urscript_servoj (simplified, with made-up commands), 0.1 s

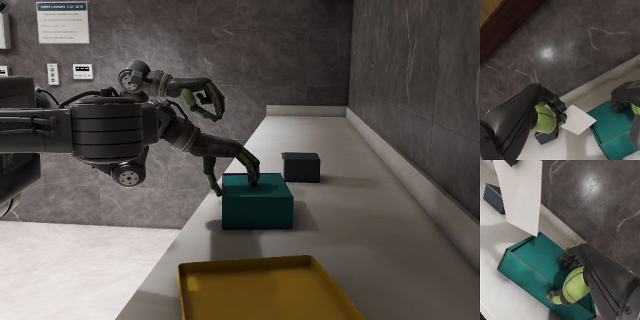R joints 93 21 -94 107 34 -77 90, 543 20 68, 33 10 -94, 93 9 34, 60, tips 16 8 124, 21 82 126, 4 82 125, -12 82 122, -27 83 109. L joints 47 25 -16 133 22 -95 33, 505 163 202, 58 -16 -80, -80 5 -60, 0, tips 16 -42 123, 23 -53 125, 6 -52 125, -10 -43 56, -22 -41 51. Torso joints 288. Base. Camera 472 -983 319, 8 98 -19, 100 -8 1
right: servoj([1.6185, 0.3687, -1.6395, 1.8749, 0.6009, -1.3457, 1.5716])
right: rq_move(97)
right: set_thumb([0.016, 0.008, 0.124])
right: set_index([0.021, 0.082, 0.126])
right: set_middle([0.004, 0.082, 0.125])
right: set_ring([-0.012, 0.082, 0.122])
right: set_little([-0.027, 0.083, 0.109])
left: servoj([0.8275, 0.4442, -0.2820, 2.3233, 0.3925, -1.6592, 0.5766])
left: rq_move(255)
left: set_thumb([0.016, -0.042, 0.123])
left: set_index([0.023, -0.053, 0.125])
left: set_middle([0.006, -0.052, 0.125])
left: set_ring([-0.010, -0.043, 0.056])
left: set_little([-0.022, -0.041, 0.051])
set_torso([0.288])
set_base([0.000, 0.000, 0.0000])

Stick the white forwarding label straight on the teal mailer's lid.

right: servoj([1.6082, 0.3907, -1.6401, 1.8152, 0.6046, -1.2569, 1.5094])
right: rq_move(140)
right: set_thumb([0.016, 0.022, 0.124])
right: set_index([0.021, 0.077, 0.126])
right: set_middle([0.004, 0.078, 0.125])
right: set_ring([-0.012, 0.077, 0.122])
right: set_little([-0.028, 0.079, 0.109])
left: servoj([0.7688, 0.4346, -0.3253, 2.3080, 0.2526, -1.5123, 0.5696])
left: set_thumb([0.017, -0.051, 0.119])
left: set_index([0.022, -0.048, 0.123])
left: set_middle([0.006, -0.048, 0.122])
left: set_ring([-0.010, -0.043, 0.055])
left: set_little([-0.021, -0.041, 0.051])
set_base([0.000, 0.000, -0.0002])
